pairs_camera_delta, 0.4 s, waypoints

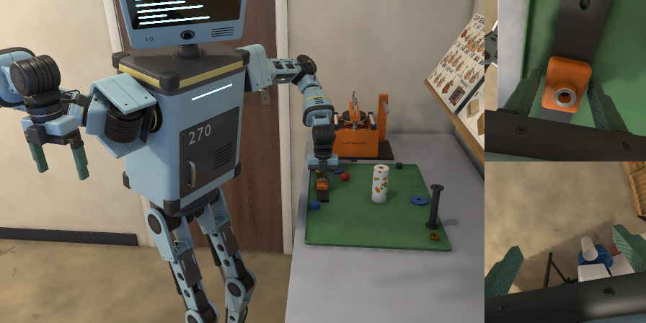R -390 18 946, 8 90 43, 90 12 -41, 110. L 310 88 1685, 6 90 43, 99 1 -17, 58. Base. Camera 1627, -7 -90 -43

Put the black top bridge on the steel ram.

R: position x=+0 y=+0 z=+0 rotation rx=-0.1 ry=+0.0 rz=+0.0 | L: position x=+0 y=+0 z=+0 grip=-26
